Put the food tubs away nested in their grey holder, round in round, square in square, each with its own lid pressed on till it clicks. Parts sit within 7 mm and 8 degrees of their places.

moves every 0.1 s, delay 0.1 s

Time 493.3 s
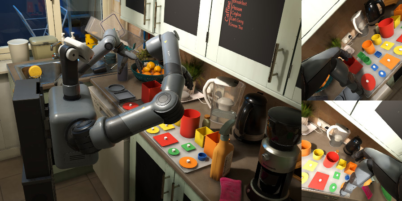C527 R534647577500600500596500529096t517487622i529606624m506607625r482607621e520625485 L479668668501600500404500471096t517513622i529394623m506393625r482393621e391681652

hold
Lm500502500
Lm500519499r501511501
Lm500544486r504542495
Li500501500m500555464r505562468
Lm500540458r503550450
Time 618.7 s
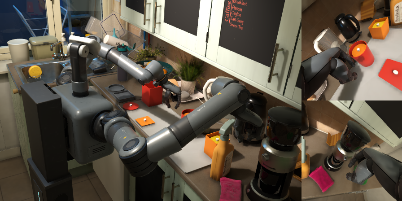C527 R590653484500600501600500504008t517529623i525563625m506544575r487541566e498640436 L533696620501600501400501497008t517471623i525436625m506457574r487460567e425630656

L454524519500506501500
L455524519500506501500
L456524518500505501500
L458525517500505501500
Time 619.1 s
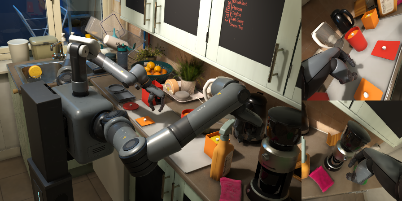C527 R590653484500600501600500504008t517529623i525563625m506544575r487541566e498640436 L513706629501600501400500506008t517471623i525436625m506457574r487460567e405635659

L469524513500504500500
L481523508499503500500
L492519504
L498515501500500501500
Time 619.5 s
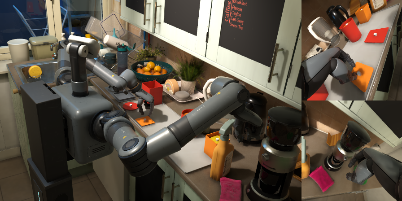C527 R589653484501600501600499504008t517529623i525563625m506544575r487541566e498640436 L503716634501600500401501510008t517471623i525436625m506457574r487460567e396638658

L500509500
L500504500
hold
hold
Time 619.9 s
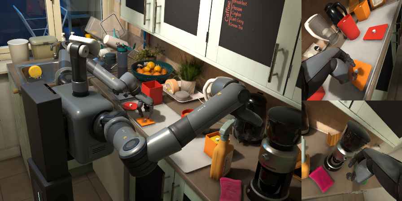C527 R590653484501600501600499504008t517529623i525563625m506544575r487541566e498640436 L503718634500600500401500510008t517471623i525436625m506457574r487460567e397639659

hold
L500505501
L500510501e504501501
L499511501
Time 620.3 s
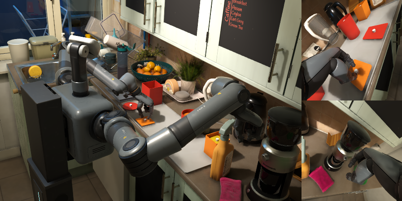C527 R590653484501600501600499504008t517529623i525563625m506544575r487541566e498640436 L503720634500600500401500510008t517471623i525436625m506457574r487460567e397640659

L500508501
L500505500
hold
Li500499500
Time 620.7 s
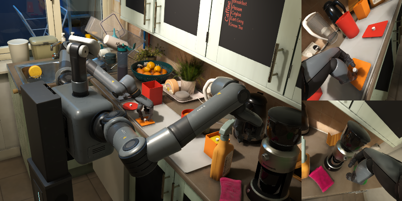C527 R590653484501600501600499504008t517529623i525563625m506544575r487541566e498640436 L504722634501600500401501510008t516471623i525437625m506457574r487460567e398640659

hold
Lt501498500i500502500
L499501500t500496500i499504500
L499500500
Lt500496500i499505500
Lt500502500i499505500
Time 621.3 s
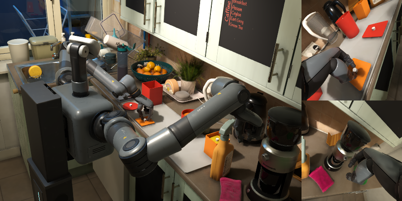C527 R590653484501600501600499504008t517529623i525563625m506544575r487541566e498640436 L503722634500600500401500510004t517468623i525440625m506457574r487460567e398640659

Lt500502500i499506500
L500501500t501496499i500504498
Lt501489498i499506497m500500498r500500498
Lt502484496i499509496m500500497r500500497
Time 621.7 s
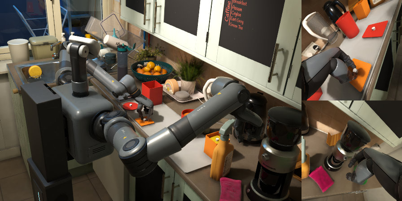C527 R590653484501600501600499504008t517529623i525563625m506544575r487541566e498640436 L503722634500600500401500510003t516469623i524443625m506457574r487460566e398640659

Li499511496m500500497r500500497
Li499513495m500500497r500500497
L500499500m500500497r500500497
L500493500t502487496m500500497r500500497
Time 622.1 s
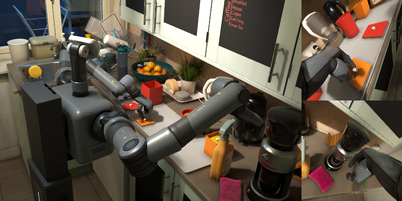C527 R590653484501600501600499504008t517529623i525563625m506544575r487541566e498640436 L503722634500600500400500510001t516467623i524443625m506457570r487460562e398640659

L501484499m500500497r500500497
L503477497
L506474495t504487496m500500497r500499497
L512472491
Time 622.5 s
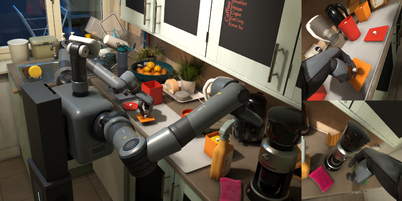C527 R590653484501600501600499504008t517529623i525563625m506544575r487541566e498640436 L504713633500600500400500510000t515467623i524443625m506457566r487460559e397637658

L519470486
L526470480m500499498r500499499e526485500
L532471476
L536473472500499500500
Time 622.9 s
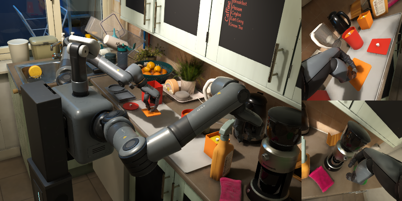C527 R590653484501600501600499504008t517529623i525563625m506544575r487541566e498640436 L513702626500600500401500510001t515467623i524443625m506456564r487458557e403633658

L538475470
L539476469e546487491
L539478469500499500500e545487488
L539482469e545490485
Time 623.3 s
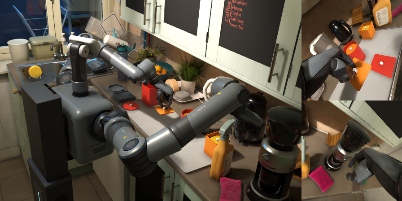C527 R590653484501600501600499504008t517529623i525563625m506544575r487541566e498640436 L532690610499600500400499508001t515467623i524443625m506456563r487458557e427626654

L539486469e544493483
L539491469e544496481
L539495469500499499500e543499479
L540498470e542502476
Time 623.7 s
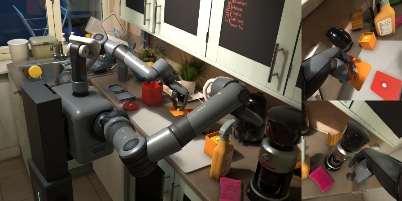C527 R590653484501600501600499504008t517529623i525563625m506544575r487541566e498640436 L548686596499600500400499508001t515467623i524443625m506456563r487458557e446624645

L539500470e540504473
L539502469
L539503470501499499500
L540504470
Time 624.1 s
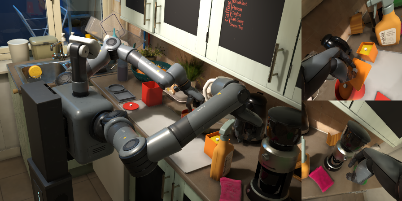C527 R590653484501600501600499504008t517529623i525563625m506544575r487541566e498640436 L565687582499600501400499507001t515467623i524443625m506456563r487458557e464627632

L539505470e533512462
L536506472e529513461
L534506475e525516462
L528508480500499498500t505487496m500499500r500499499
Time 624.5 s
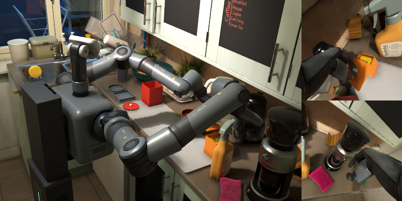C527 R590653484501600501600499504008t517529623i525563625m506544575r487541566e498640436 L579689570499600501400499506001t515467623i524443625m506456563r487458557e474631618

L522511485
L514513491
L508513495
L504509499
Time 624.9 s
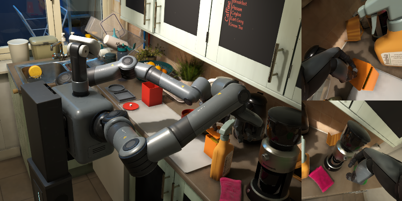C527 R590653484501600501600499504008t517529623i525563625m506544575r487541566e498640436 L588695563500600501400500506002t517467623i524443625m506455563r486457556e481640605

hold
L500501501
hold
hold
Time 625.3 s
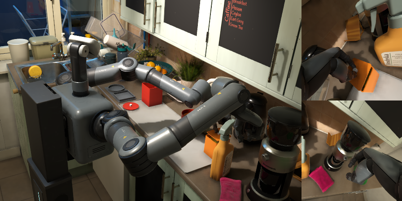C527 R590653484501600501600499504008t517529623i525563625m506544575r487541566e498640436 L588696563500600501400500506002t517467623i524443625m506455563r486457556e482640605

hold
L498504500500501500500
L497508500500502500500
L498509501
L499509501
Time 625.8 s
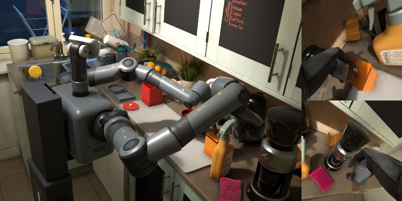C527 R590653484501600501600499504008t517529623i525563625m506544575r487541566e498640436 L587698563500600501400500507002t517467623i524443625m506455563r486457556e481641606

L500509500
L500511500
L500515500500500501500
L500519500
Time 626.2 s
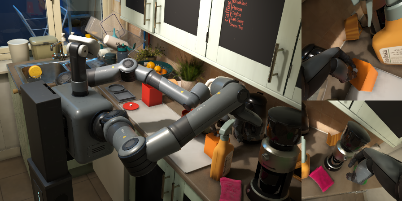C527 R589652484501600501600499504008t517529623i525563625m506544575r487541566e498640436 L587700563501600500400501507002t517467623i524443625m506455563r486457556e482643606

L500519500t502488497e501504498
hold
hold
hold
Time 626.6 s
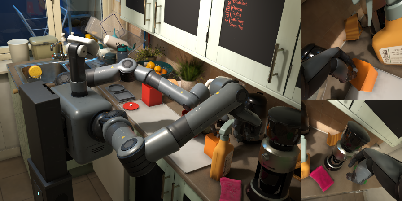C527 R589652483501600501600499504008t517529623i525563625m506544575r487541566e498640436 L587700563501600500400501507001t516467623i524443625m506455563r486457556e482642606

L500512500
L500505500
L501503499
L500500500
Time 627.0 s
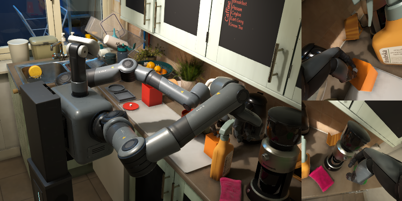C527 R590653484501600501600499504008t517529623i525563625m506544575r487541566e498641436 L587700563500600500400500507002t516467623i524443625m506455563r486457556e482642606

L499493500
L500484500
L499475502
L497471504
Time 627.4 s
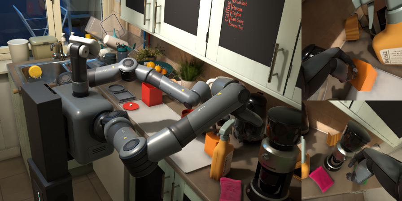C527 R590653484500600501600500504008t517529623i525563625m506544575r487541566e498640436 L587695563500600500400500507002t516467623i524443625m506455563r486457556e481639606

L494469508e494483506
L492468513e491481510
L489468518e489482516
L486469522e487483520
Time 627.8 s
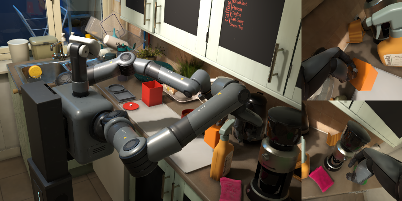C527 R590653484501600501600499504008t517529623i525563625m506544575r487541566e498640436 L585684567500600501400500507002t516467623i524443625m506455563r486457556e479634609

L484469527e484484523
L481471531e481484525
L478474535t503487496i499512495
L476478539
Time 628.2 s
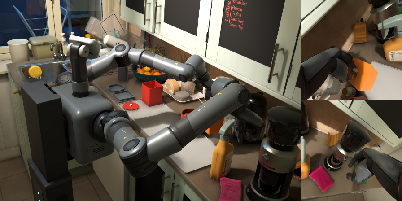C527 R590653484500600501600500504008t517529623i525563625m506544575r487541566e498640436 L578669580500600501400500507002t516467623i524443625m506455563r486457556e469625623

L474484543
L473489544e471495531
L472492545e469496529
L472495545e470498526
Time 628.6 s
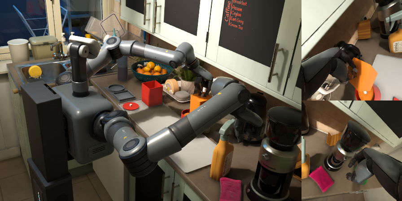C527 R590653484500600501600500504008t517529623i525563625m506544575r487541566e498640436 L567663599500600501400500507002t515467623i524443625m506455563r486457556e456623637

L473497544499499501500
L473498544
L473499545
L473499545e470504517
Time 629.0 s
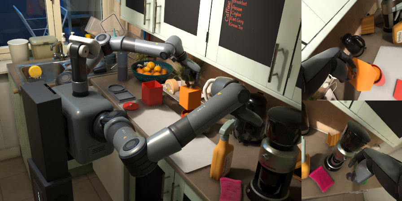C527 R590653484500600501600500504008t517529623i525563625m506544575r487541566e498640436 L557661617500600500400500506002t515467623i524443625m506455563r486457556e446624645

L472499545e470503514
L472500544t504487496e471504512
L473501544e472506511
L473500545e474506509
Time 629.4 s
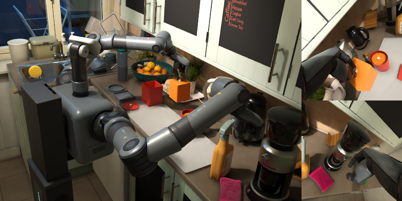C527 R590653484500600501600499504008t517529623i525563625m506544575r487541566e498640436 L544662639500600500400500506002t515467623i524443625m506455563r486457556e429627654

L473500545e475506508
L473501545e477506506
L473501545501499500500
L473501544
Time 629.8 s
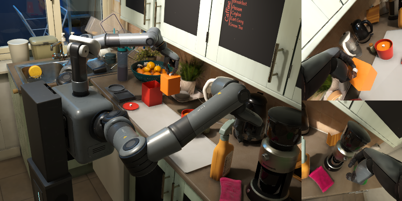C527 R590653484500600501600499504008t517529623i525563625m506544575r487541566e498640436 L533662660500600500400500506002t516467623i524443625m506455563r486457556e419630657

L473501545
L473501545
L474501542e489503501
L477502537e492500500
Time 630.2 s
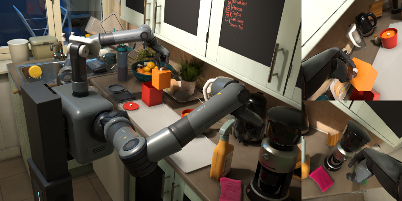C527 R590653484501600501600499504008t517529623i525563625m506544575r487541566e498640436 L522663680500600500400500506002t516467623i524443625m506455563r486457556e412632658

L481503530500499501500e496502501
L485504523
L490504516
L495504510
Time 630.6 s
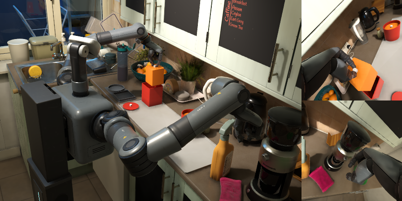C527 R590653484501600501600499504008t517529623i525563625m506544575r487541566e498640436 L514665692499600500400499505002t516467623i524443625m506455563r486457556e411634659

L498503504
hold
L500500499t505486496
hold
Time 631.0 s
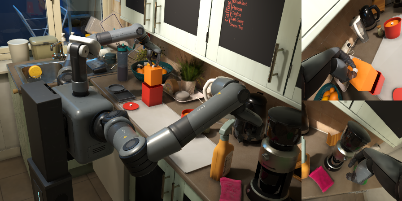C527 R590653484501600501600499504008t517529623i525563625m506544575r487541566e498640436 L513666694499600500400499505002t516467623i524443625m506455563r486457556e411634659

hold
hold
hold
hold
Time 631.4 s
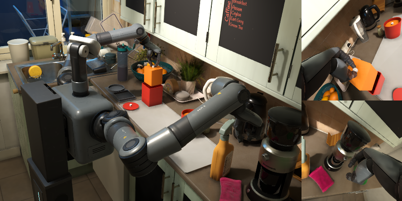C527 R590653484501600501600499504008t517529623i525563625m506544575r487541566e498640436 L514666694499600500400499505002t517467623i524443625m506455563r486457556e411634659

hold
hold
hold
hold
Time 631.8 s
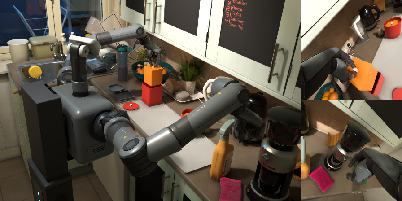C527 R590653484501600501600499504008t517529623i525563625m506544575r487541566e498640436 L514666694499600500400499505002t517467623i524443625m506455563r486457556e411634659

hold
hold
L499500500500502500500
L499501500500503500500
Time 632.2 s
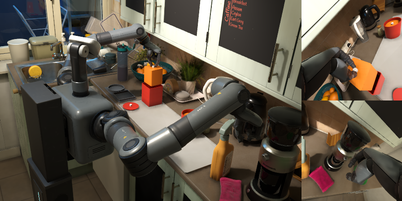C527 R590653484501600501600499504008t517529623i525563625m506544575r487541566e498640436 L513666694499600500400499505002t517467623i524443625m506455563r486457556e411634659

L499502500500503500500
L498502500500502499500
L498502500500503499500
L499503500500503500500t503487495
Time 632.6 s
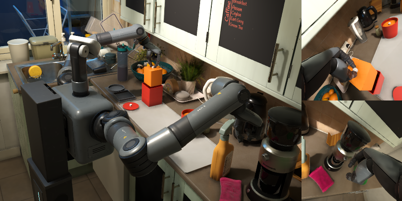C527 R590653484501600501600499504008t517529623i525563625m506544575r487541566e498640436 L513667694500600500400500509002t517467623i524443625m506455563r486457556e411635659

L500509499
L500516499
L499526500
L499533500
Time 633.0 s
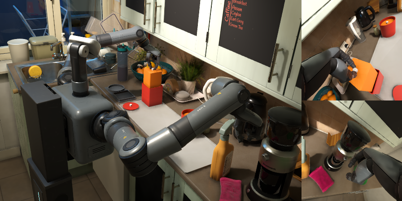C527 R590653484500600501600499504008t517529623i525563625m506544575r487541566e498640436 L513673694500600500401500512002t517467623i524443625m506455563r486457556e410637660

L500539500e497508502
L500540500e498508502
L500536500e500509503
L500531500e500508502
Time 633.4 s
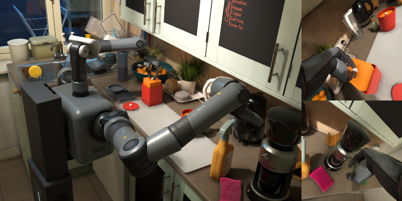C527 R590653484501600501600499504008t517529623i525563625m506544575r487541566e498640436 L513690694499600500401499512002t517467623i524443625m506455563r486457556e409641661

L500521499
L500512499
L500504500
hold
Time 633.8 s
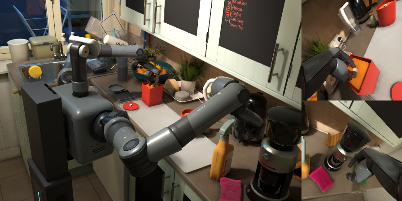C527 R590653484501600501600499504008t517529623i525563625m506544575r487541566e498640436 L513698694500600500401500512002t517467623i524443625m506455563r486457556e409643661

hold
Lt501493498i499506498
Lt500499500i500500501
L500499500t500501500i500499500
L500497500t500501500i500499500
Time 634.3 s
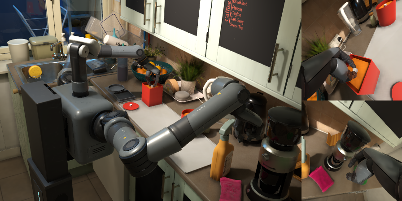C527 R590653484501600501600499504008t517529623i525563625m506544575r487541566e498640436 L513698694500600500401500512004t516468623i525441626m506455563r486457556e409643661

L500490500t500502500i500498499
L499483499t500503500i500497500
L495481497500498500500t500502500i500496500m500501503r500501503
L490482494500496500500i500497500m500501507r500502506
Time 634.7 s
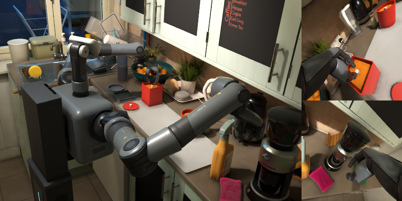C527 R590653484501600501600499504008t517529623i525563625m506544575r487541566e498640436 L512692694500600500401500511008t516471623i525438625m506455564r486457557e407641661

L482487489500493500500t501500500i500498500m500502507r500503507
L475494486500490500500m500500507r500501506
L471500484500489500500r500500505
L470505483500488500500m500500503
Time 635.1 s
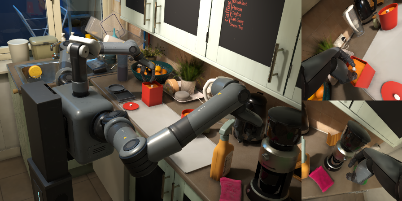C527 R590653484500600501600499504008t517529623i525563625m506544575r487541566e498640436 L502689688500600501400500497008t517471623i525437625m506456573r487460565e394638658

L471512483500488500500
L473518484500489500500m500500501
L475524485499490500500
L478528487499491500500
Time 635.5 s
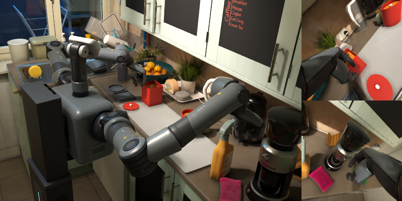C527 R590653484500600501600500504008t517529623i525563625m506544575r487541566e498640436 L490696682500600501402501480008t517471623i525437625m506456575r487459566e380638652

L482531489500493500500
L485531491500494500500
L487531493500495500500
L490530494500496500500
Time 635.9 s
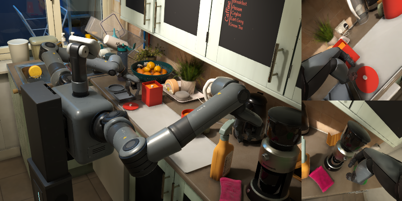C527 R590653484501600501600499504008t517529623i525563625m506544575r487541566e498640436 L484708678501600501404501471008t517471623i525437625m506456575r487459566e375638650

L493525496
L496518498500499500500
L498511499
L500504500
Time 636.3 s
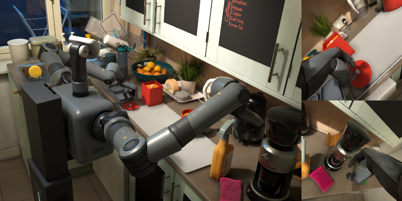C527 R590653484501600501600499504008t517529623i525563625m506544575r487541566e498640436 L481718676500600501405501468008t517471623i525437625m506456575r487459566e374640650

hold
hold
L500500500
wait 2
L500506500
L500511501
